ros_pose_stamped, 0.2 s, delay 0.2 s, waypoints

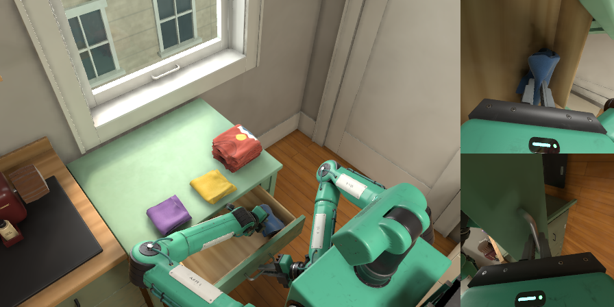R 347 9 672, 74 43 -52, -57 -1 -82, 10. L 484 -118 691, 7 -63 -77, -5 -77 63, 14. Base. Camera -13 468 1912, 52 -43 -74, -64 -77 1
right_pose: {position: {x: 0.3465, y: 0.0094, z: 0.6722}, orientation: {x: -0.686, y: 0.539, z: -0.183, w: 0.454}}
right_gripper: {position: 0.0098}
left_pose: {position: {x: 0.4845, y: -0.1176, z: 0.6908}, orientation: {x: 0.940, y: -0.014, z: 0.043, w: 0.337}}
left_gripper: {position: 0.0137}
base: {forward: 0.0000, left: 0.0000, turn_left: 0.000}

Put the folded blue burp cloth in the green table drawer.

right_pose: {position: {x: 0.3447, y: 0.0097, z: 0.6725}, orientation: {x: -0.686, y: 0.541, z: -0.183, w: 0.451}}
right_gripper: {position: 0.0002}
left_pose: {position: {x: 0.4842, y: -0.0989, z: 0.6748}, orientation: {x: 0.956, y: -0.010, z: 0.043, w: 0.290}}
left_gripper: {position: 0.0075}
base: {forward: -0.0005, left: 0.0000, turn_left: 0.000}
